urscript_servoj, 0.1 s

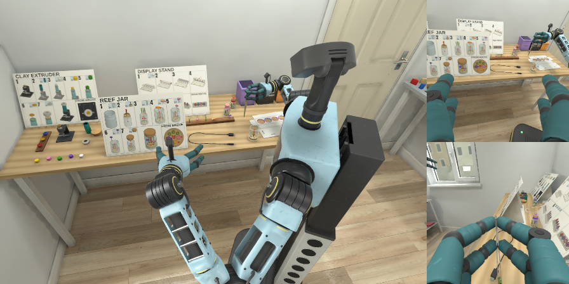R joints -18 25 67 100 116 -99 25, 324 -473 1083, 74 67 -11, 67 -74 -4, 0, tips 19 -9 130, 19 5 130, -19 7 130, -19 -8 131. L joints 18 49 13 125 -69 81 -113, 411 175 1218, 26 -89 -38, -94 -32 10, 112, tips 19 66 131, 19 -66 131, -19 -66 131, -19 66 131. Torso joints 753. Base. Camera 149 661 1771, 22 -70 -68, -95 -32 3
servoj([-0.3151, 0.4302, 1.1780, 1.7444, 2.0166, -1.7295, 0.4311]) # right
rq_move(255) # right
set_thumb([0.019, -0.009, 0.130]) # right
set_index([0.019, 0.005, 0.130]) # right
set_middle([-0.019, 0.007, 0.130]) # right
set_ring([-0.019, -0.008, 0.131]) # right
servoj([0.3201, 0.8624, 0.2227, 2.1833, -1.2002, 1.4105, -1.9768]) # left
rq_move(0) # left
set_thumb([0.019, 0.066, 0.131]) # left
set_index([0.019, -0.066, 0.131]) # left
set_middle([-0.019, -0.066, 0.131]) # left
set_ring([-0.019, 0.066, 0.131]) # left
set_torso([0.753])
set_base([0.000, 0.000, 0.0000])

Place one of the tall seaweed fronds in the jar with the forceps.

servoj([-0.4946, 0.3040, 1.2802, 1.8842, 2.1424, -1.7669, 0.4063]) # right
set_thumb([0.019, -0.002, 0.128]) # right
set_index([0.019, -0.006, 0.125]) # right
set_middle([-0.019, -0.005, 0.125]) # right
set_ring([-0.019, 0.003, 0.126]) # right
servoj([0.3230, 0.8633, 0.2205, 2.1816, -1.2008, 1.4099, -1.9761]) # left
set_base([0.000, 0.000, 0.0001])
